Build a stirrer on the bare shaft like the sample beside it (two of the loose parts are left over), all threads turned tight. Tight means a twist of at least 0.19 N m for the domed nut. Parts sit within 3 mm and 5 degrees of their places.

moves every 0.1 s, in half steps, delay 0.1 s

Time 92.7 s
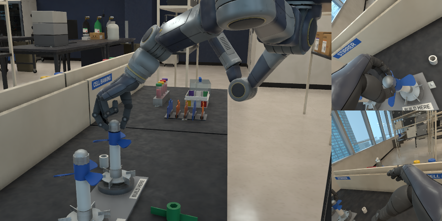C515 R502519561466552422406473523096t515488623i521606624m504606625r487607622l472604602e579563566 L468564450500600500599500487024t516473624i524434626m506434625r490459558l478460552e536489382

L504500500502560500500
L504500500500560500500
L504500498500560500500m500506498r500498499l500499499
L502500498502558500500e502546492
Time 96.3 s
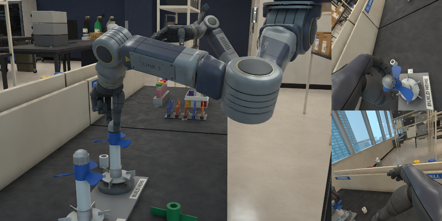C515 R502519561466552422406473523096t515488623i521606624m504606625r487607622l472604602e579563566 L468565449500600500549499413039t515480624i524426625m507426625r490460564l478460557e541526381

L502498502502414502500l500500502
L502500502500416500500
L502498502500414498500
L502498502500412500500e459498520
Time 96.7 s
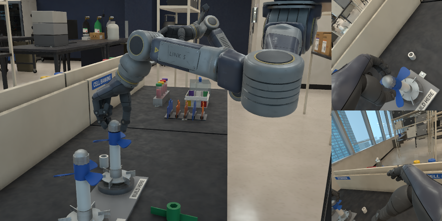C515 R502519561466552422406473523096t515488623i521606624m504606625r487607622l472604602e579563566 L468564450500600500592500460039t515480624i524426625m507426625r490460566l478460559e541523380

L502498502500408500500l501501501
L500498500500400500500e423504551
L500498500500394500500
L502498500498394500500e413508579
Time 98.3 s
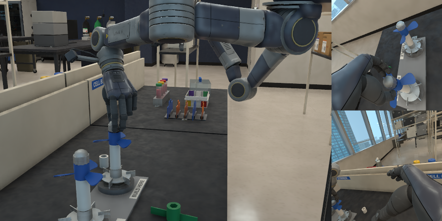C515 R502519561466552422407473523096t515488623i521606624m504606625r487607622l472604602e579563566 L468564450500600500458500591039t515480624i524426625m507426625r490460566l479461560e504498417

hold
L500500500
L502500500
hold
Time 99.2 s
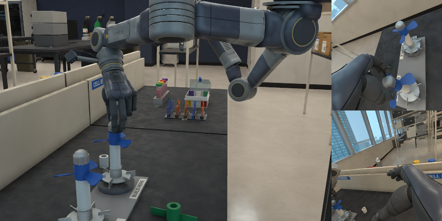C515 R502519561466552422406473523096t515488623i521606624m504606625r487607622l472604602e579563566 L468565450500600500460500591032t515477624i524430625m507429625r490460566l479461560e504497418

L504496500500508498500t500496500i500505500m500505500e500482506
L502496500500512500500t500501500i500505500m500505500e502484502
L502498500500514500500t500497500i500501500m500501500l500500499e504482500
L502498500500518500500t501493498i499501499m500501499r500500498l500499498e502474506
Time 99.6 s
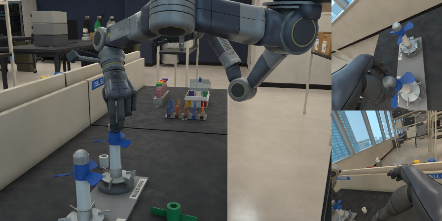C515 R502519561466552422406473523096t515488623i521606624m504606625r487607622l472604602e579563566 L468564450500600500467500595027t515476625i524434625m507434625r490460566l479461560e504493418

L502498500500530500500t501488497i499502499m499502498r500500497l501500497e504466506
L502498500500558502500t500493498i499501499m499501499l501500497
L504498498500586502500t500493499i500504499m500503499r500500497l501500497e519500455
L504498498500598500500i500505499r500500497e526518436
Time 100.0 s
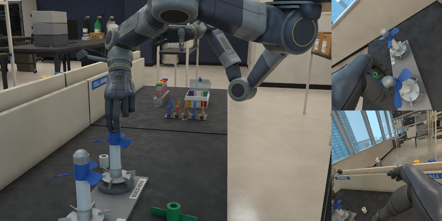C515 R502519561466552422406473523096t515488623i521606624m504606625r487607622l472604602e579563566 L468564450500600500510500599025t516473624i523433625m506434624r491460563l479461556e507488414

L502500498502600500500m500504499l500500498e534520432
L502500500502600500500t499492498r500500497l500500498e546518423
L502498500500600502500t500490498i499505499l500500498
L502498500500600502500r499500497l500499498
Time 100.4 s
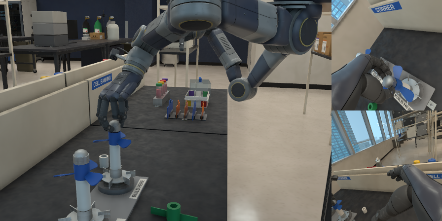C515 R502519561466552422406473523096t515488623i521606624m504606625r487607622l472604602e579563566 L468564450500600501577499564024t515473624i524434625m506435624r491460559l479461554e517491397

L502500500500600500500t500489497i499506499m500504499r499499498l500499498e572490432
L502500500500598500500
L502500500500596500500r500499499l500499499e569490450
L502500502502582500500
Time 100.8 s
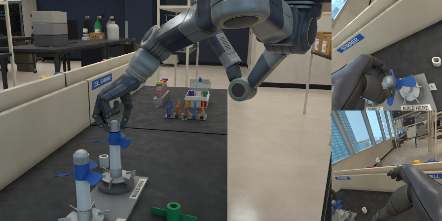C515 R502519561466552422407473523096t515488623i521606624m504606625r487607622l472604602e579563566 L468564450501600500600499494024t515472624i523433625m506434625r490459557l479460552e533488384

L502500502502568500500t499491498r500499499l500499499e535486482
L504500500502560500500
L502500500500558500500
L502500500500558500500r500498499e507534488
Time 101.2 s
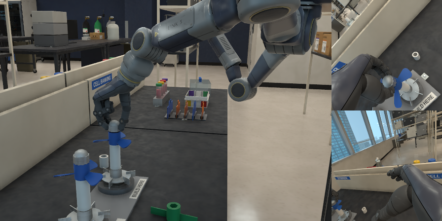C515 R502519561466552422406473523096t515488623i521606624m504606625r487607622l472604602e579563566 L468564450501600500586499448024t514473624i523434625m506434625r490459556l478459551e539488380

L502500500500558502500
L502500500500560502500e496568492
L504498500500570500500
L504500500500580500500e469566514
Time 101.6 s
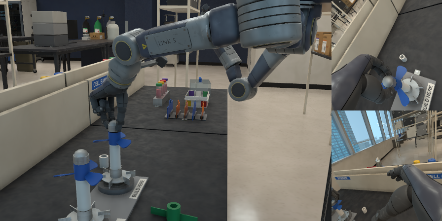C515 R502519561466552422407473523096t515488623i521606624m504606625r487607622l472604602e579563566 L468564450500600500552500415024t514473624i523433625m506434625r490457556l478459551e539502378

L502500500500590500500
L504498502498598502500e435534544
L504500502498602502500
L504500500500602500500e418500569
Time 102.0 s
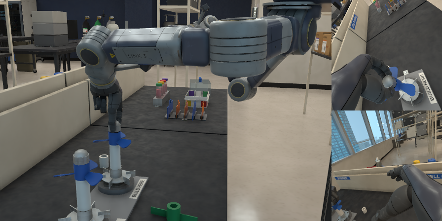C515 R502519561466552422406473523096t515488623i521606624m504606625r487607622l472604602e579563566 L467565450500600500483500401024t514473624i523434625m506434625r490457556l478459551e526510387

L504500500500602500500
L504500500498602502500
L504498500498574500500e450486563
L504498500498532500500
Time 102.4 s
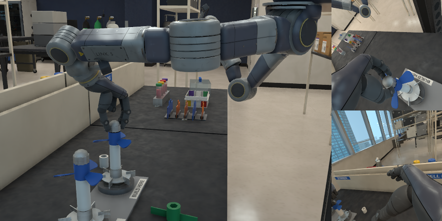C515 R502519561466552422406473523096t515488623i521606624m504606625r487607622l472604602e579563566 L467565450500600501424501435024t514473624i523434625m506435625r490457556l478459551e512509402

hold
hold
hold
Le498510504
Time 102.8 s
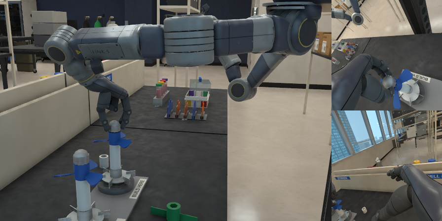C515 R502519561466552422407473523096t515488623i521606624m504606625r487607622l472604602e579563566 L468565450500600501422501437024t514473624i523434625m506435625r490457556l478459551e512508402

Le496522506
Le498528506
Lt501494499i500504499m500502500
L504498500500496500500t500499500i500501500m500501500
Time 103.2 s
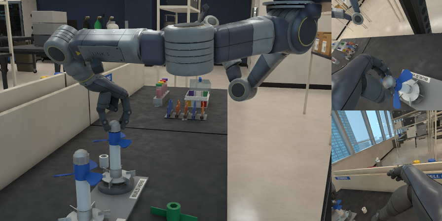C515 R502519561466552422406473523096t515488623i521606624m504606625r487607622l472604602e579563566 L468565450500600501422501437024t514473624i523434625m506435625r490457556l478459551e512512403

L504498500500490500500t500501500i500499500m500499500
L502500500500484500500t500502500i500497500m500497500
L502500500500466500500t500503500i500496500m500496500e519504477
L504500500500434500500t501506500i500494500m500494500r500501501l500501501
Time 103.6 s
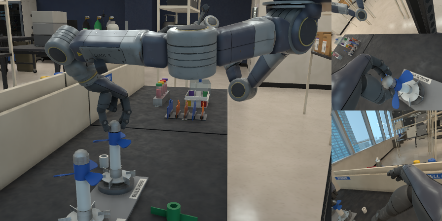C515 R502519561466552422406473523096t515488623i521606624m504606625r487607622l472604602e579563566 L468565450500600500433501426029t513476624i524431625m506432625r490457556l478459551e515513399

L504498500500410500500t501505500i500495500m500495500r500501502l501502503
L504496500500400500500t501503500r500502506l501502505
L502496502500398500500t501501500r500501504l500501504e573512442
L502498502500400500500m501499500r500503504
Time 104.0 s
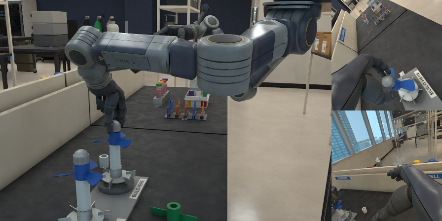C515 R502519561466552422406473523096t515488623i521606624m504606625r487607622l472604602e579563566 L468565449501600500500500400038t514480624i524427625m506427625r490459561l479461555e530517385

L502498502500404500500r500502503l500500502e564484456
L502498502500410502500r500501503
L504498502500416502500r500500502l501500502
L504496502502422500500r500500502
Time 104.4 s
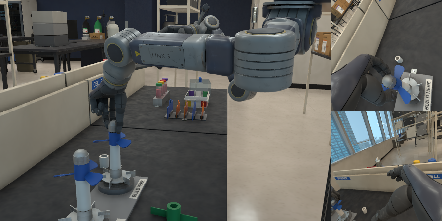C515 R502519561466552422406473523096t515488623i521606624m504606625r487607622l472604602e579563566 L468565449500600499564499423039t515480624i524427625m507426625r490461564l479461557e541512378

L502498502502426500500r500500502l500500502
L502500502500426500500r500499501l500500502e490482505
L502498502500426500500r500499501
L500498500500422500500e463502518
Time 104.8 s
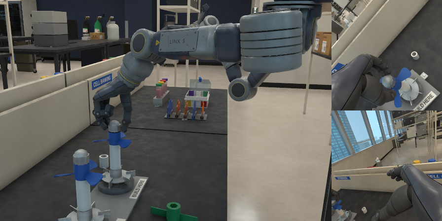C515 R502519561466552422406473523096t515488623i521606624m504606625r487607622l472604602e579563566 L468565450501600500595499468039t515481624i524427625m507426625r490460565l479461559e540507378

L500498500500416500500
L500496502500408500500e429504544
L500496502500400500500
L502498500498398500500e414508573
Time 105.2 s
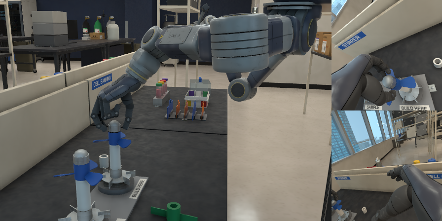C515 R502519561466552422407473523096t515488623i521606624m504606625r487607622l472604602e579563566 L468565450500600501593499536039t515481624i524427625m507426625r490460566l479461560e526509387

L502500500498398498500
L504500502498398498500e427486582
L506500502500398498500e435448582
L502496500498398498500e449432581
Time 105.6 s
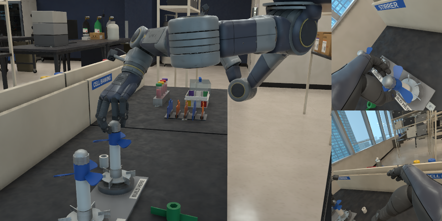C515 R502519561466552422406473523096t515488623i521606624m504606625r487607622l472604602e579563566 L468565450500600501542499591039t515481624i524426625m507426625r490460566l479461560e511505404

L502498500498398498500e460434576
L504498500500398500500e470440574
L502496500500418500500e483452555
L502496502500460500500
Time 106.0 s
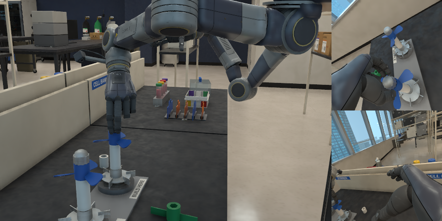C515 R502519561466552422407473523096t515488623i521606624m504606625r487607622l472604602e579563566 L468565450500600500471500596039t515481624i524426625m507426625r490460566l479461560e505492418

hold
L504500500502500500500
hold
L502498500t500495500i500505500m500505500
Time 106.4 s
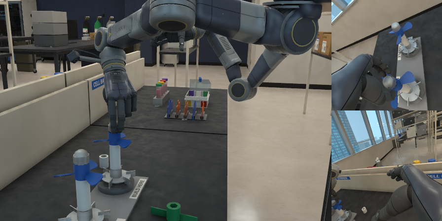C515 R502519561466552422407473523096t515488623i521606624m504606625r487607622l472604602e579563566 L468565450500600500467500594039t515481624i524426625m507426625r490460566l479461560e504491419

L502498500500504500500e500488506
L502498500500506500500t500495500i500505500m500505500e500482508
L504498500500508500500t500496500i500505500m500505500e500484508
L504498500500510500500t500496500i500505500m500505500e500488506
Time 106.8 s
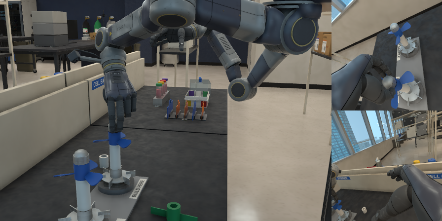C515 R502519561466552422407473523096t515488623i521606624m504606625r487607622l472604602e579563566 L468565450500600501470500596028t515475624i524432625m507432625r490460566l479461560e505488419

L502498500500512500500t500501500i500501500m500501500e500492504
L502498500500516500500t500496499i500501499m499501499l500500499
L504498500500520500500t500491498i499503499m499503499r500500497l500500497
L504498500500538500500t500489498i499504499m500504499l501500497e505506484
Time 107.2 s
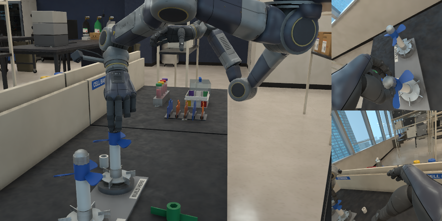C515 R502519561466552422406473523096t515488623i521606624m504606625r487607622l472604602e579563566 L468565450501600501482500598026t516475624i524434625m506434625r490460565l478461559e505486419

L504498500500570502500i499505499m500504499e514518459
L504498498500592502500t499489497i499506498m500505498r500500497l501499498e524520438
L504500498500598500500l501500498e532522432
L502500498500598500500r500500497l500500498e542518427
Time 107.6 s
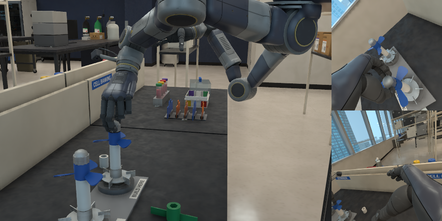C515 R502519561466552422407473523096t515488623i521606624m504606625r487607622l472604602e579563566 L468565450501600500544499590024t516474624i523434625m506434625r491460562l479460555e511490407

L502498500500598502500i500505499r500500497l500500498
L504498500500600502500
L504498500500600500500r499499497l500499498
L502498500502596500500e574492435
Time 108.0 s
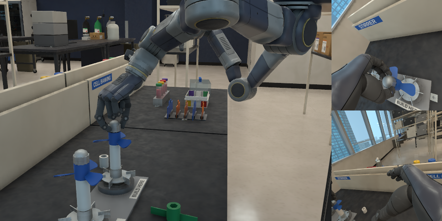C515 R502519561466552422406473523096t515488623i521606624m504606625r487607622l472604602e579563566 L468565450501600500594499535024t516473624i524434625m506434625r491460559l479460553e524490390

L502498500502592500500
L504500500500586500500r500499499l500499499e558486462
L504500500502574502500
L502498500502562500500
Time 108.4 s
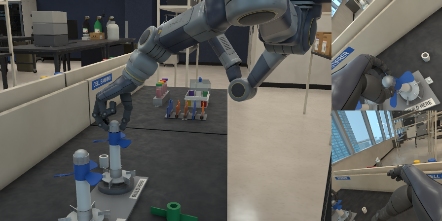C515 R502519561466552422406473523096t515488623i521606624m504606625r487607622l472604602e579563566 L468565450500600500596499472024t515473624i524434625m506434625r490459557l478459552e537487382

L502498498502558500500t499491498r500499499l500499499
L502498498502558500500e513520487
L502498500500558502500
L502498500500558502500e499560490
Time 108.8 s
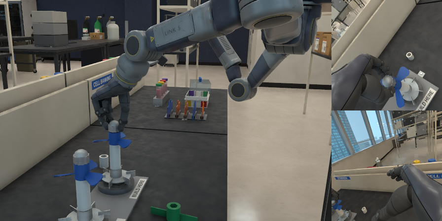C515 R502519561466552422406473523096t515488623i521606624m504606625r487607622l472604602e579563566 L468565450500600500575500433024t515473624i524434625m506434625r490458556l478458551e540492379

L502498500500564500500
L502500500500576500500
L502498500500588500500e455564525
L502498500500594500500e438536540
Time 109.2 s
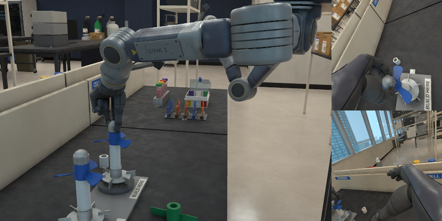C515 R502519561466552422407473523096t515488623i521606624m504606625r487607622l472604602e579563566 L468565450501600500527500404024t515473624i524434625m506434625r490458556l478458551e535507381

L502500500500598502500
L502500500500600502500e424510563
L504498500498600502500
L504498502498600502500e426488577
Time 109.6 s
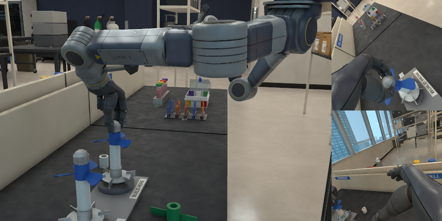C515 R502519561466552422407473523096t515488623i521606624m504606625r487607622l472604602e579563565 L468565450500600501454501411024t515473624i524434625m506434625r490458556l478458551e520510393

L504498502498590500500
L504498502498554500500
hold
L504498500
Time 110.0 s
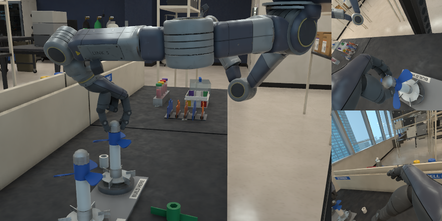C515 R502519561466552422406473523096t515488623i521606624m504606625r487607622l472604602e579563566 L468565450500600501421501438024t515474624i524435625m506434625r490458556l478458551e512509402

hold
Lt500493498i499503499m500503499r500499500
L502498502500496500500t500498500i500501500m500501500r500499500
L504498502500492500500t500501500i500499500m500499500r500501500
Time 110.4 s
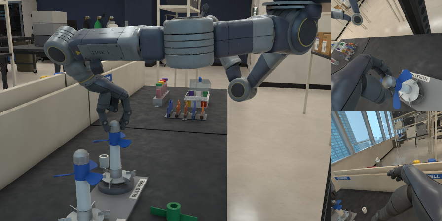C515 R502519561466552422406473523096t515488623i521606624m504606625r487607622l472604602e579563566 L468565450500600501422501437025t515474624i524435625m506434625r490457556l478458551e512509402

L504498500500484500500t500502500i500498500m500498500r500501500
L502498500500472500500t500503500i500496500m500496500e511498483
L502500500500442500500t500504500i500494500m500495500
L504498500498414500500i500494500m500495500r500502503l500500503e556508437
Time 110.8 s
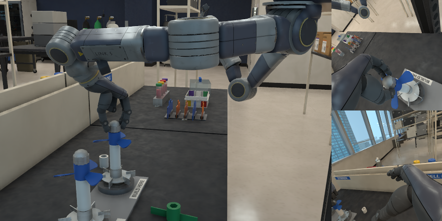C515 R502519561466552422406473523096t515488623i521606624m504606625r487607622l472604602e579563566 L468565450500600500441500419032t514477624i524431625m506430625r490458556l478458551e516510397

L504498500500402500500t501503500m500496500r500501506l500501504e572506430
L504498500500400500500r500501505l501503506e574496435
L502498500500400500500i500499500l500502503
L502496500500402502500r500500502l500500502e564470456
